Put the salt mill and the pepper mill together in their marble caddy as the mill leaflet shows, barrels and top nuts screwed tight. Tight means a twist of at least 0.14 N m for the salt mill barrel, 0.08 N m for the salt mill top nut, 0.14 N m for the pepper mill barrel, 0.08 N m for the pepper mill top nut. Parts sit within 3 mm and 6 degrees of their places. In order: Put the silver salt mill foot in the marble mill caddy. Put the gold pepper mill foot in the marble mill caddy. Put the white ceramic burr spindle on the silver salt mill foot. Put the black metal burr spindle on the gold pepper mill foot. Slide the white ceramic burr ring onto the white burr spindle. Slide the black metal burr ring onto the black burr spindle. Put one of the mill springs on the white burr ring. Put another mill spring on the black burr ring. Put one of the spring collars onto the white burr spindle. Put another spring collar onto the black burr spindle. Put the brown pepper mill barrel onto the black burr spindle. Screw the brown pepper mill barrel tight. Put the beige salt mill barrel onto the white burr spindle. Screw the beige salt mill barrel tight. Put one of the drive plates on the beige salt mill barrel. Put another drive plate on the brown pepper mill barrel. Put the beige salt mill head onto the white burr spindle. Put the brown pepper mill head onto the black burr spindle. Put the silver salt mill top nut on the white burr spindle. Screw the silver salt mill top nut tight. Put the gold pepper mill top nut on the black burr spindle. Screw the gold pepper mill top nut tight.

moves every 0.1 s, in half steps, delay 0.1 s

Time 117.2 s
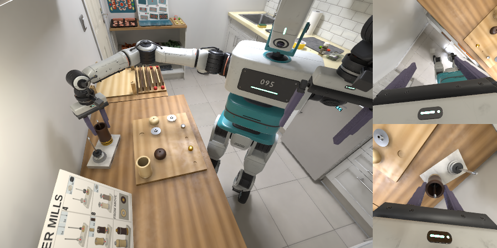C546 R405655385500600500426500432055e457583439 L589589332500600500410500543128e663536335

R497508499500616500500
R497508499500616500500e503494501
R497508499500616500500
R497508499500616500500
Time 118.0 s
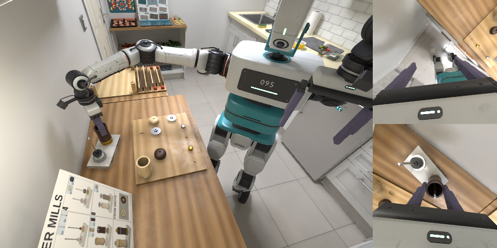C546 R405655385500600500447500585055e457583439 L589589332500600500410500543128e663536335

hold
R499498498
R499498498500500500500
hold
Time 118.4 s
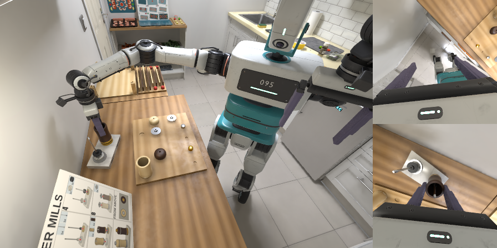C546 R405655385500600500452500588061e457582439 L589589332500600500410500543128e663536335

hold
hold
hold
R500500500500456500500
R501502502500412500500
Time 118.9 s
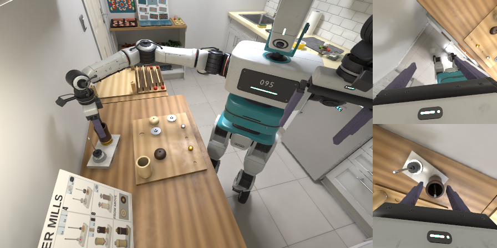C546 R405655385500600500448500586077e457583439 L589589332500600500410500543128e663536335

R501502502500396500500
R500500500500394500500e500496500
R500500500500394500500
R502500499500394500500
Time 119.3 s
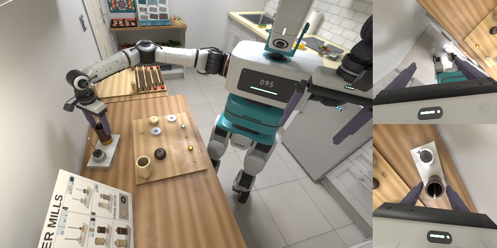C546 R405655386500600500403500524077e457582439 L589589332500600500410500543128e663536335

R500502500502394499500
R500500500500396500500
R500500500500396500500
R500500500500394500500
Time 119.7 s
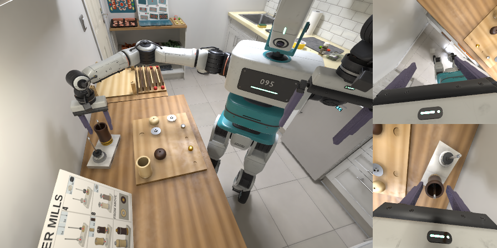C546 R405655386500600500415500448077e457583440 L589589331500600500410500543128e663536335

R500500500500394500500e498498496
R500500500502394499500
R500498500500394500500
R500500500500396500500
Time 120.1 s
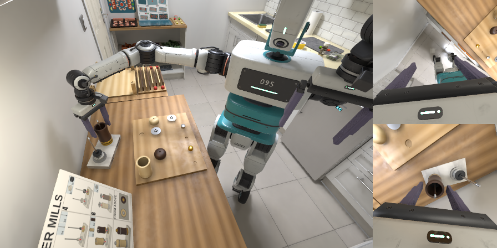C546 R405655385500600500469500405077e457583439 L589589332500600500410500543128e663536335

R500502500500396500500
R500500500500402500467
R500500500502438499500
R500500500
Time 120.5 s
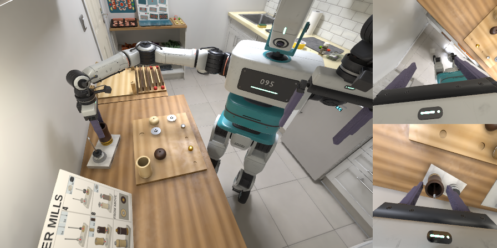C546 R405655385500600500544500410077e457584440 L589589331500600500410500543128e663536335

hold
hold
hold
hold
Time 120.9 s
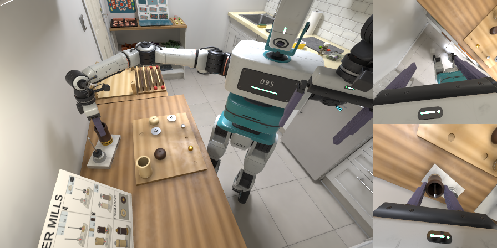C546 R405655385500600500552500415056e457584439 L589589332500600500410500543128e663536335

hold
R500500500500506500500
R500504500500548500500e502492499
R498508501500594500500
